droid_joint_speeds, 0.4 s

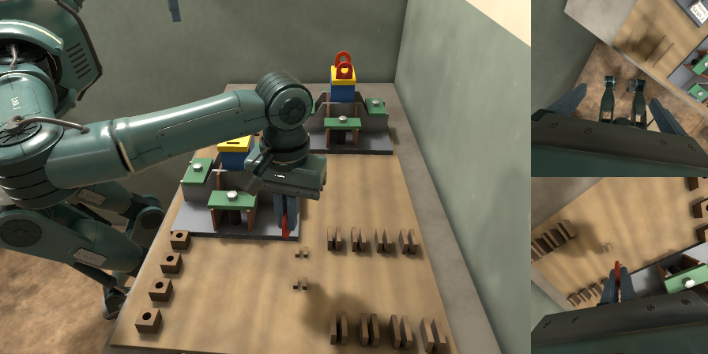R joints 84 84 -79 82 -92 95 -49, 400 -569 133, 1 -1 -100, -73 68 -1, 6. L joints 119 28 -84 101 -61 104 -108, 375 76 326, 0 0 -100, -11 -99 0, 110. Torso joints 322. Base. Camera 227 -968 549, 27 75 -60, 93 -37 -5

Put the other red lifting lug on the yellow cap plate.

[0.39, -0.10, 0.22, 0.70, 0.24, 0.60, 2.48, 1.00, -0.01, 0.00, -0.01, 0.01, -0.01, -0.01, 0.00, 0.00, 0.007, 0.000, 0.000, 0.000]
